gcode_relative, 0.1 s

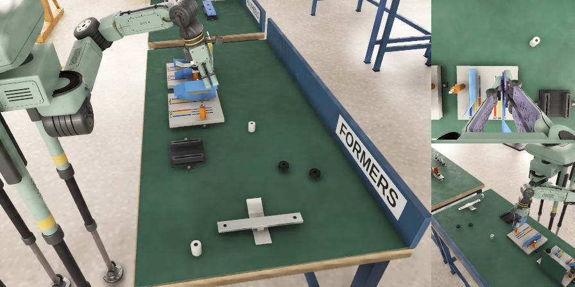R 658 161 143, 28 -2 -96, -8 -100 0, 3. Base. Camera 478 -838 687, 14 77 -63, 98 -21 -4

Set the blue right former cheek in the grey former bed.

G91 G1 X0.5 Y2.1 Z-8.8 A0.0 B0.0 C0.0 S0.0
